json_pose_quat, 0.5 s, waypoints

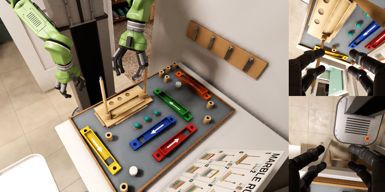R 133 -189 817, -9 -2 -100, -16 99 0, 44, tips 18 -30 147, 18 30 147, -18 30 147, -18 -30 147. L 348 -25 996, 22 -35 -91, 86 50 1, 45, tips 18 30 147, 18 -30 147, -18 -31 147, -18 31 146. Base. Camera 751 -304 1446, -48 44 -76, 62 78 6
{"right": {"position": [0.133, -0.189, 0.817], "rotation": [0.046, 0.081, -0.996, 0.004], "gripper": 0.044, "thumb": [0.018, -0.030, 0.147], "index": [0.018, 0.030, 0.147], "middle": [-0.018, 0.030, 0.147], "ring": [-0.018, -0.030, 0.147]}, "left": {"position": [0.348, -0.025, 0.996], "rotation": [0.188, 0.487, 0.847, -0.101], "gripper": 0.045, "thumb": [0.018, 0.030, 0.147], "index": [0.018, -0.030, 0.147], "middle": [-0.018, -0.031, 0.147], "ring": [-0.018, 0.031, 0.146]}, "base": [0.000, 0.000, 0.000]}

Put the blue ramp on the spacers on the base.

{"right": {"position": [0.134, -0.189, 0.817], "rotation": [0.047, 0.081, -0.996, 0.004]}, "left": {"position": [0.435, -0.014, 0.953], "rotation": [0.084, 0.605, 0.790, -0.060], "index": [0.018, -0.031, 0.147], "middle": [-0.018, -0.030, 0.147], "ring": [-0.018, 0.030, 0.146]}}
